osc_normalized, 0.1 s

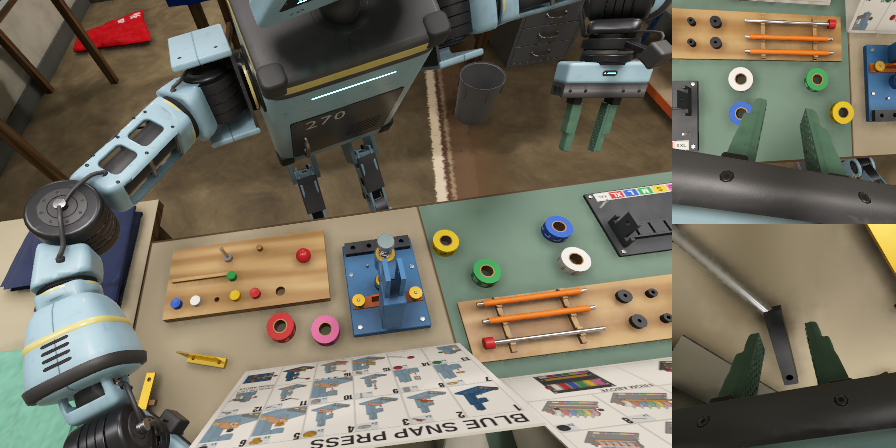R 592 -500 47, 0 -1 -100, -78 -63 0, 40. L 447 279 277, 46 -25 -85, -47 -88 0, 34. Base. Camera 710 -204 734, -52 12 -84, 36 93 -9

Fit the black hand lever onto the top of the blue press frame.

[0.000, 0.003, 0.002, 0.000, 0.000, 0.000, 0.27, 0.000, 0.000, 0.000, 0.000, 0.000, 0.000, 0.39, 0.000, 0.000, 0.000]
